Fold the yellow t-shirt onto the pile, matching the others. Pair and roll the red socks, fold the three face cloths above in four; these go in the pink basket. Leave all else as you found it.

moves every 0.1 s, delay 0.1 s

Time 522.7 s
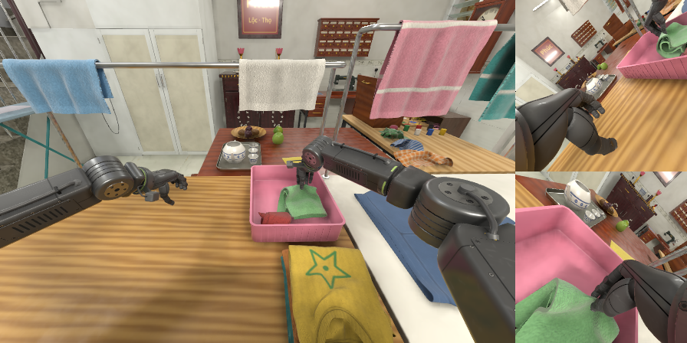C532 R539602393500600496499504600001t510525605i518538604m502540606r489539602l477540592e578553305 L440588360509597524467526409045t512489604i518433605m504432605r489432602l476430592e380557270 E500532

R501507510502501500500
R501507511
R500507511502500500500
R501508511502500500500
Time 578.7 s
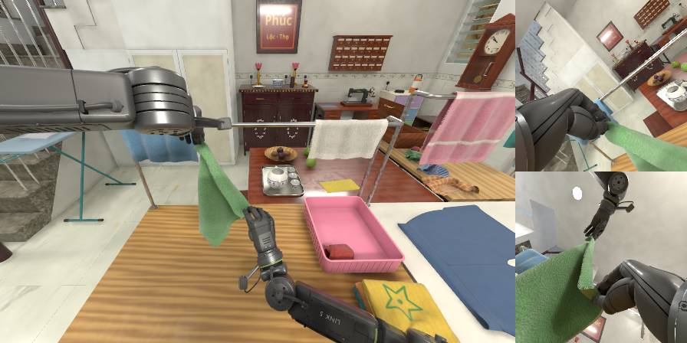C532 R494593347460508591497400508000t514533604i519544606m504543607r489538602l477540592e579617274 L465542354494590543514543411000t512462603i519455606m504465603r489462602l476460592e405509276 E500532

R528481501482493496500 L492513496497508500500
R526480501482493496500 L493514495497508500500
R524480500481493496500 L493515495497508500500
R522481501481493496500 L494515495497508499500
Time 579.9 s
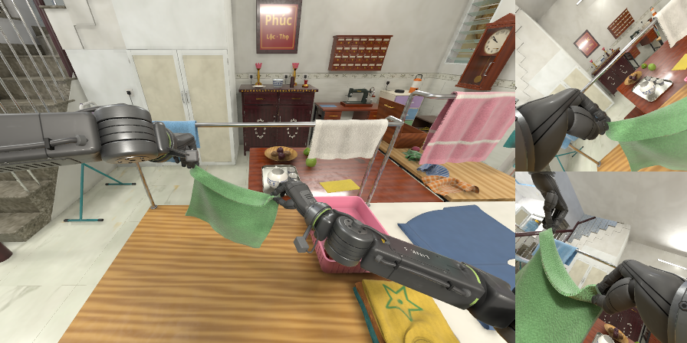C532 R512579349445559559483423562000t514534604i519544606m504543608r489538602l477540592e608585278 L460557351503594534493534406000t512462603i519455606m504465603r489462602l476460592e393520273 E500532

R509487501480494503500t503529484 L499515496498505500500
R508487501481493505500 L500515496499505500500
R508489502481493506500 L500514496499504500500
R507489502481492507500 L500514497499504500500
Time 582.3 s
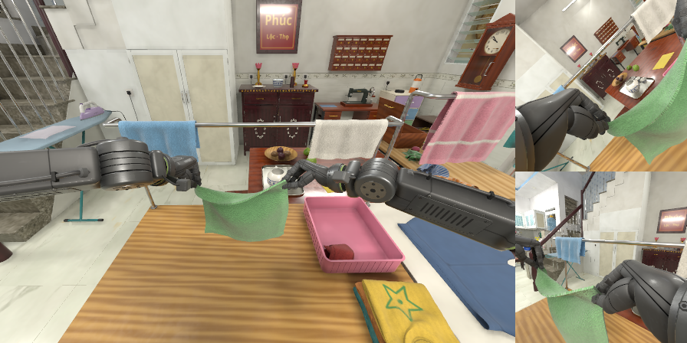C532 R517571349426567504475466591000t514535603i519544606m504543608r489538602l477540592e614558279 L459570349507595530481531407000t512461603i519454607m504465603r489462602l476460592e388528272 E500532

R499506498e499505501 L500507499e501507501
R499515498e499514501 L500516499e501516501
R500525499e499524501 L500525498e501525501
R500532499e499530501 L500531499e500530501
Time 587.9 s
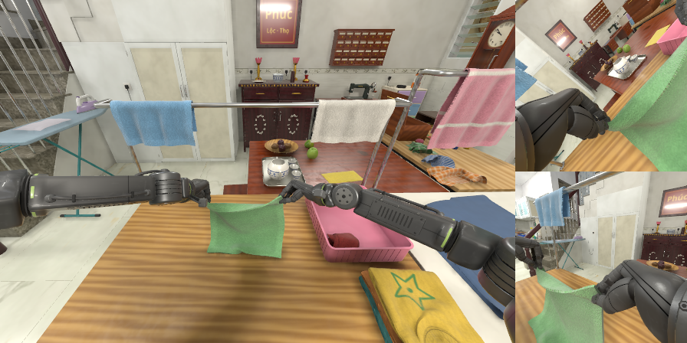C532 R519600369427569499474475593000t514535603i519544606m504543608r489538602l477540592e604570288 L457602368504598522480522405000t512461603i519454607m504465603r489462602l476460592e397538288 E500532

R500521524499500500500 L499521524499500500500
R500521523499500500500 L500520524499500500500
R500521523498500500500 L500520524499499500500
R500521523 L500521523499499500500
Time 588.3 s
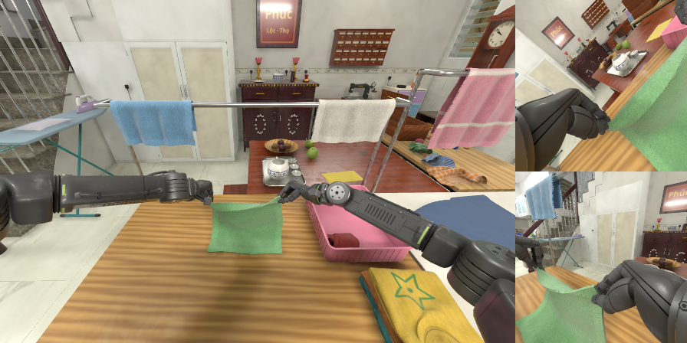C532 R519607376427569498474476594000t514535603i519544606m504543608r489538602l477540592e597577292 L457608376504598520480520404000t513461603i519454607m504465603r489462602l476460592e402541292 E500532

R500521524498501499500 L500521523499500500500e518520516
R500521524 L499521523499500500500e518521515
R500520523499501499500 L499521522499500501500
R500518519 L500518519499500501500
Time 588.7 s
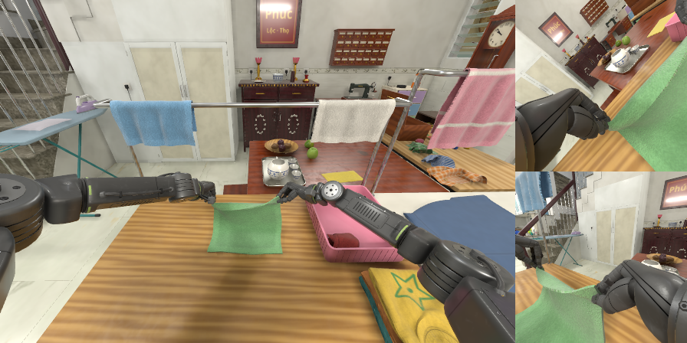C532 R519613384428569496474478594000t514535603i519545606m504544608r489538602l477540592e589582296 L457615383504598518480519404000t513461603i519454607m504465603r489462602l476460592e407547297 E500532

R500514514 L500514515
R501509508499500500500 L500508509
L500504504500500500500
R500501500
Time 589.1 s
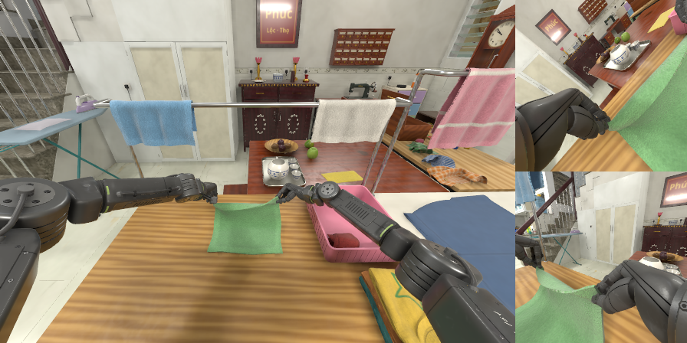C532 R519618389428569496474479594000t514535603i519545606m504544608r489538602l477540592e581584298 L457620388503598517480518404000t513461603i519454607m504465603r489462602l476460592e412550300 E500532

R500499499
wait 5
R501498498
hold
hold
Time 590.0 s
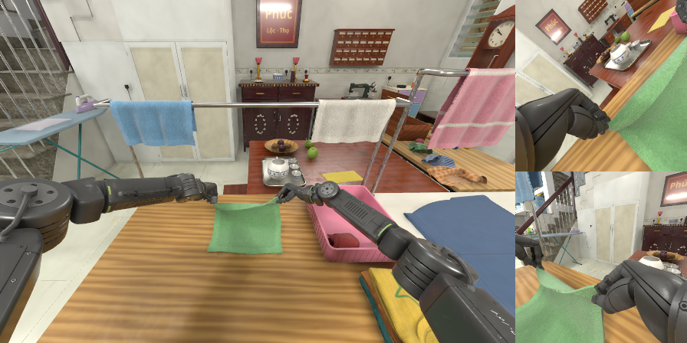C532 R519618389428569496474479594000t514535603i519545606m504544608r489538602l477540592e580584299 L457620389503598517480518404000t513461603i519454607m504465603r489462602l476460592e412551300 E500532

hold
R500498494503499497500 L500499494
R500498488505498495500 L500498489499500500500
R499498480509496491500 L501497483497500500500
R498498472511495488500e528491489 L501498477496500500500
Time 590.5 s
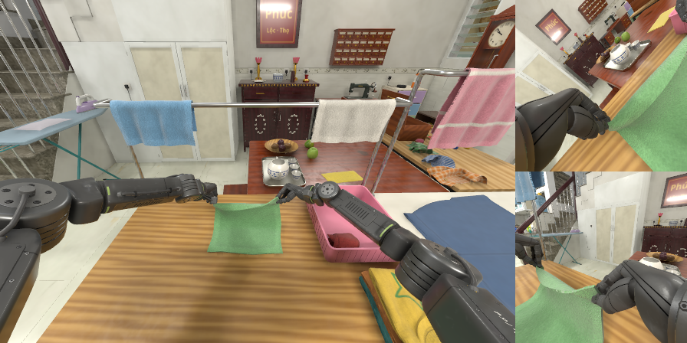C532 R519618388429571497473478594000t514535603i519545606m504544608r489538602l477540592e582584298 L457620388503598517480518404000t513461603i519454607m504465603r489462602l476460592e412551300 E500532

R498500468513493488500e529492487 L501500474495500500500
R498502466514491489500e527495485 L500503472495500501500
R499507466515489490500e522501486 L500506472495500501500
R499511467515489491500 L500510473495500501500
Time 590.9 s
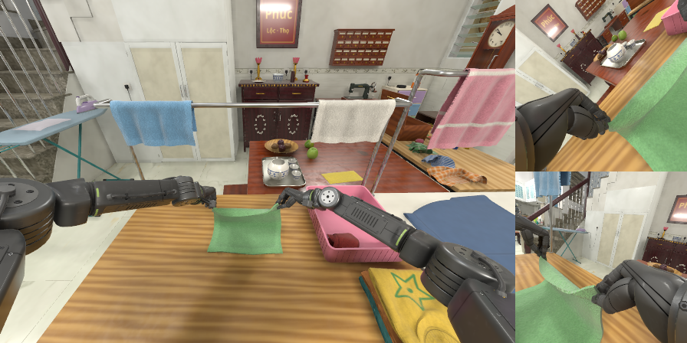C532 R519618380438579502465470588000t514535603i519544606m504544608r489538602l477540592e591582294 L457620381503599513480513403000t513461603i519454607m504465603r489462602l476460592e408549298 E500532

R499513469515489491500 L501513473495500501500
R499515470515489491500 L501514474495500501500
R499517471516488492500 L500516475495500501500
R500519473517487493500 L500517475495500501500
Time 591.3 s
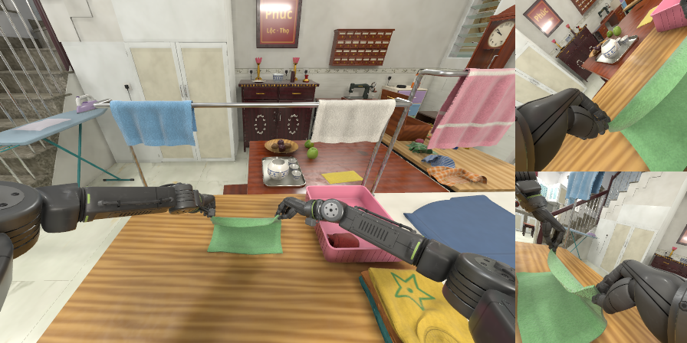C532 R519623371446584509451460578000t514535603i519544606m504544608r489538602l477540592e597583289 L457623373502600508480508402000t513461603i519454607m504465603r489462602l476460592e405549296 E500532

R499520475517487494500 L500519477494500501500e499505500
R500521477517487494500 L500520478494500501500
R500521480517487494500 L500520482494500502500
R500521483517487494500 L500519484494500502500e500512501
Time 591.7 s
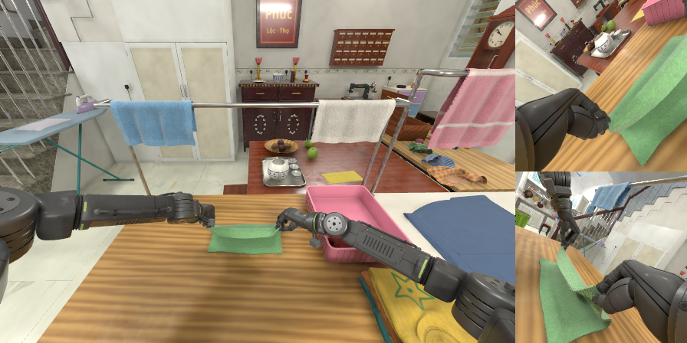C532 R519629363450585517439452562000t514535603i519544606m504544608r489538602l477540592e599590284 L458629366501600502480502402000t513461603i519454607m504465603r489462602l476460592e403551295 E500532

R500518487515489495500 L500516489494500501500e499513500
R500515490512491496500 L500512492495500501500e502511502
R500510494508495497500 L500508495
hold
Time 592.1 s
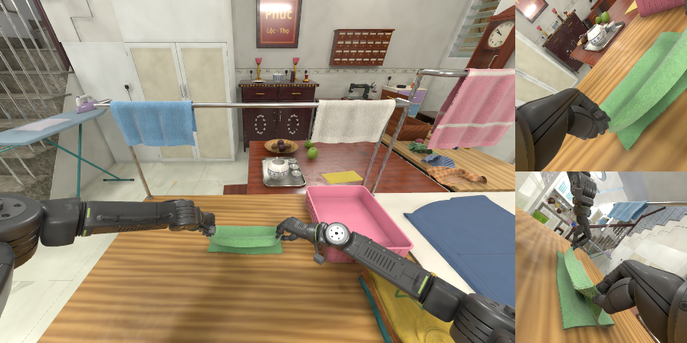C532 R519635359453584525429446546000t513535603i519544606m504544608r489538602l477540592e598598279 L458635362499600496480496402000t513461603i519454607m504465603r489462602l476460592e403554295 E500532

hold
R500499499501499500500
hold
R500499499
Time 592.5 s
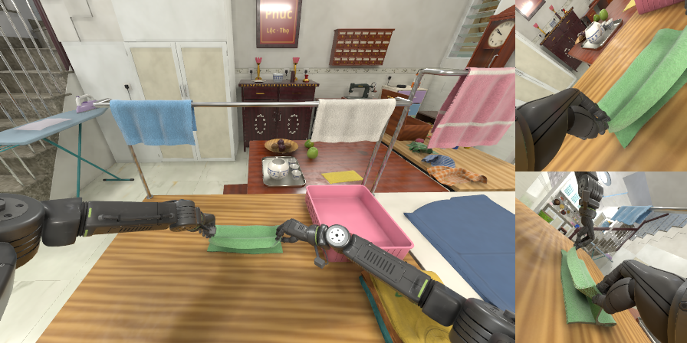C532 R519636359453584527427446542000t513535603i519544606m504544608r489538602l477540592e598599278 L458635361499600495480495402000t513461603i519454607m504465603r489462602l476460592e403554296 E500532

hold
hold
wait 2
R500494501498502500500 L500495500501500500500
R500489503496503501500 L499490502
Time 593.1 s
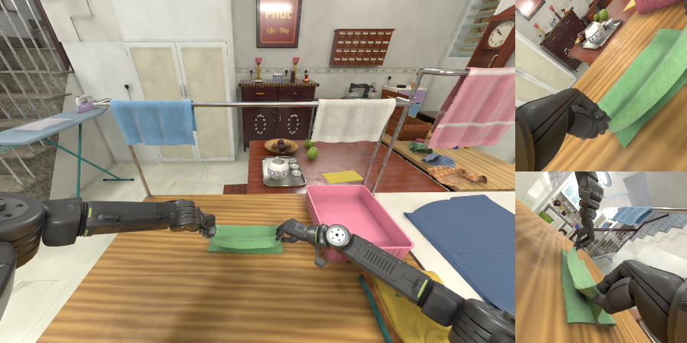C532 R519636359453584527427445542000t513535603i519544606m504544608r489538602l477540592e598599278 L458635361499600495480495402000t513461603i519454607m504465603r489462602l476460592e403554296 E500532

R500481507493505502500 L499483506502500500500
R500476510491507503500 L499478509503501499500
R500473514490508503500e502474516 L500476512503501499500
R501472516489509503500 L500476513504500499500
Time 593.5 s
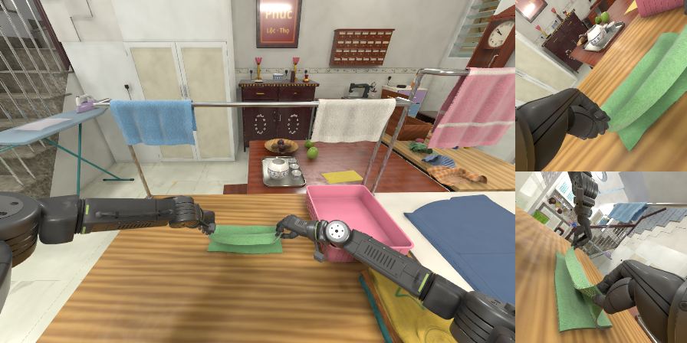C532 R519632361453585524430447548000t513535603i519544606m504544608r489538602l477540592e599596281 L457631363499600497480496402000t513461603i519454607m504465603r489462602l476460592e403553295 E500532

R501474518488509504500 L500477516504500499500
R501475520487510505500 L500478517504500499500
R501476523486510506500 L499478520505500499500
R500477525485510506500 L499479522505500499500
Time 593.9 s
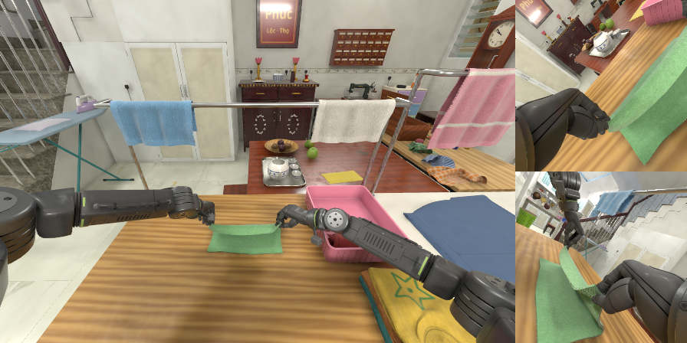C532 R519624366451585518437451561000t513535603i519544606m504544608r489538602l477540592e599588286 L458625368500600500479500402000t513461603i519454607m504465603r489462602l476460592e403550295 E500532

R500480527485511506500 L499481524505500499500
R500483528485511506500 L500484525505500499500
R501488529486511507500 L500489526506500499500e513499508
R501493529486510507500 L500494526506500499500
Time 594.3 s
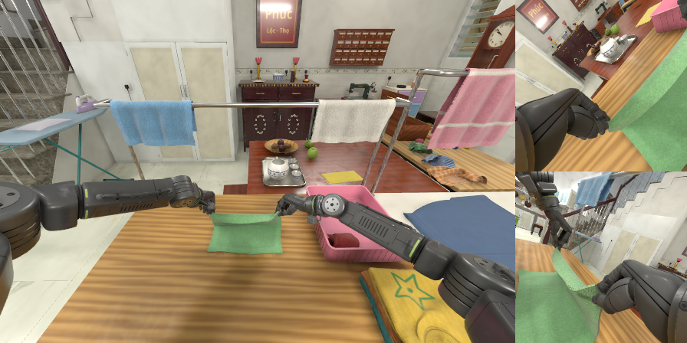C532 R519618374447584510448458574000t514535603i519544606m504544608r489538602l477540592e595583291 L457619375501600505479505402000t513461603i519454607m504465603r489462602l476460592e405549296 E500532

R501499529487510507500 L499500526506500499500
R501503529487510507500 L500504526505500499500
R501506526489509506500 L500507523504500500500
R500506520492507505500 L500507519504500500500
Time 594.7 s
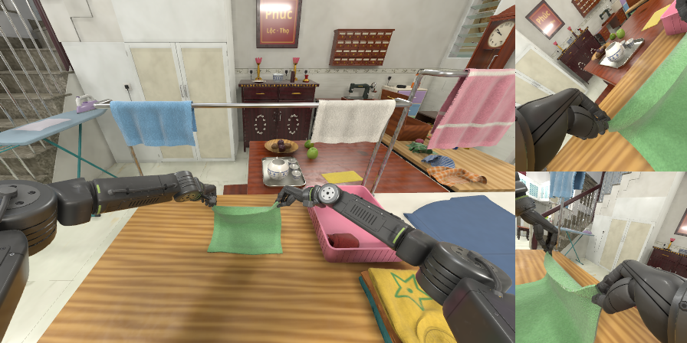C532 R519617383441581503459467585000t514535603i519544606m504544608r489538602l477540592e587583296 L457619384503599511479511403000t513461603i519454607m504465603r489462602l476460592e409551299 E500532

R500504512495505504500
R500502505 L500502505
hold
hold
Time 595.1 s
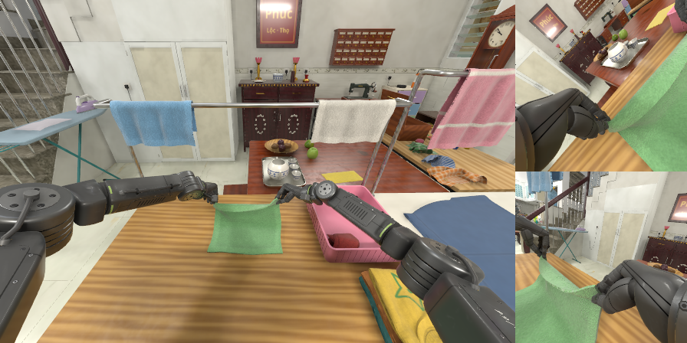C532 R519619388437578501466472590000t514535603i519544606m504544608r489538602l477540592e581583298 L457620389503599514479514403000t513461603i519454607m504465603r489462602l476460592e413553300 E500532

hold
hold
R500501496502499498500 L500501497
R500503493504497497500 L500503495499499500500
R500507489506495496500 L500507491498499500500
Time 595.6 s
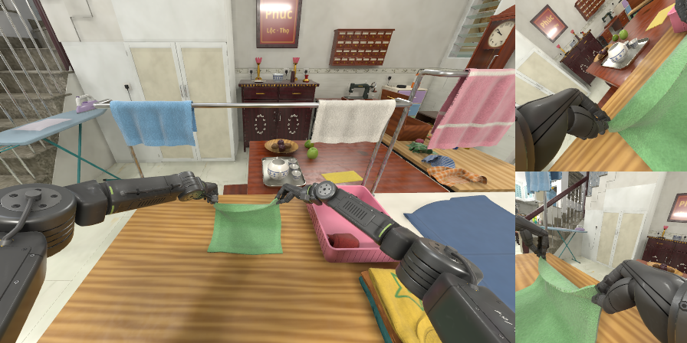C532 R519619388438578501466471590000t514535603i519544606m504544608r489538602l477540592e581584299 L457621389503599514479514403000t513461603i519454607m504465603r489462602l476460592e413554301 E500532

R500510485508494495500 L500509489497499500500
R500512483509493494500 L500511487496500500500
R500513482510492494500e509508492 L500512486496500501500
R500513482511492494500 L500512485496500501500
